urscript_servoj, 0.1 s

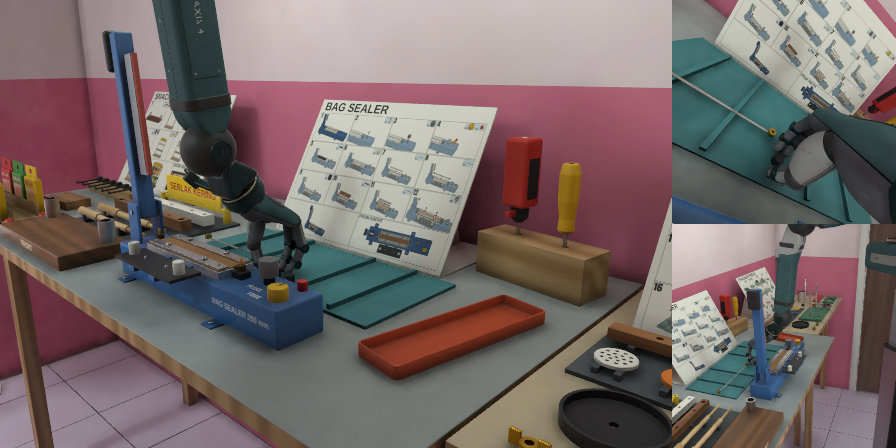R joints 53 91 83 -31 7, 396 -409 822, 6 4 -100, 53 -85 0, 25, tips 15 27 124, 24 66 125, 6 67 125. Torso joints 936. Base. Camera -499 -459 1138, 96 -5 -26, -6 -100 -1
servoj([0.9185, 1.5829, 1.4510, -0.5385, 0.1201])
rq_move(189)
set_thumb([0.015, 0.027, 0.124])
set_index([0.024, 0.066, 0.125])
set_middle([0.006, 0.067, 0.125])
set_torso([0.936])
set_base([0.000, 0.000, 0.0000])

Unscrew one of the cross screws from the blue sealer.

servoj([0.9187, 1.5712, 1.4640, -0.5398, 0.1199])
rq_move(188)
set_thumb([0.015, 0.026, 0.124])
set_index([0.024, 0.067, 0.125])
set_middle([0.006, 0.068, 0.125])
set_base([0.000, 0.000, 0.0005])
